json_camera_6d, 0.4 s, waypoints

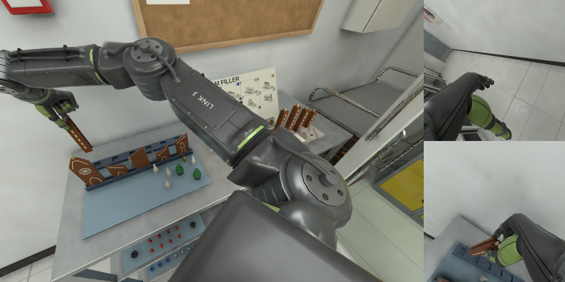R -463 -58 507, -1 70 71, -45 -64 62, 11, tips 15 27 124, 15 61 126, 7 45 63, -10 42 56, -22 41 51. L -492 438 5, -1 70 72, 99 8 -7, 96, tips 15 12 123, 21 -106 124, 4 -106 125, -13 -107 122, -28 -104 102. Base. Head -52 46. Camera 566, 0 -70 -72
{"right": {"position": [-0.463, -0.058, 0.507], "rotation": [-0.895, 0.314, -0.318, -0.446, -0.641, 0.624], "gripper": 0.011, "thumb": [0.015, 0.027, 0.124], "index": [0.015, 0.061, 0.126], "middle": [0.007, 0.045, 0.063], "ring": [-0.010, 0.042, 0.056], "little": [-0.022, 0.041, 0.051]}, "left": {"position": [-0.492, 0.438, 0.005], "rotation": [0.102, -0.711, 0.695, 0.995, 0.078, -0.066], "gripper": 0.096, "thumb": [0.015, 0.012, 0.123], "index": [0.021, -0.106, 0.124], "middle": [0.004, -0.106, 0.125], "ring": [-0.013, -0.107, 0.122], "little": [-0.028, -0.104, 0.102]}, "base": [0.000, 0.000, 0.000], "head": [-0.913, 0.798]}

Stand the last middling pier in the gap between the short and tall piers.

{"right": {"position": [-0.389, -0.099, 0.485], "rotation": [-0.895, 0.313, -0.318, -0.446, -0.639, 0.627], "gripper": 0.000, "thumb": [0.016, 0.041, 0.121], "index": [0.017, 0.050, 0.122], "middle": [0.007, 0.045, 0.063], "ring": [-0.010, 0.042, 0.057], "little": [-0.021, 0.041, 0.052]}, "left": {"position": [-0.492, 0.438, 0.005], "rotation": [0.102, -0.711, 0.696, 0.995, 0.078, -0.066], "gripper": 0.096, "thumb": [0.015, 0.012, 0.123], "index": [0.021, -0.106, 0.124], "middle": [0.004, -0.106, 0.125], "ring": [-0.013, -0.107, 0.122], "little": [-0.028, -0.104, 0.102]}, "base": [0.000, 0.000, 0.000], "head": [-0.912, 0.798]}
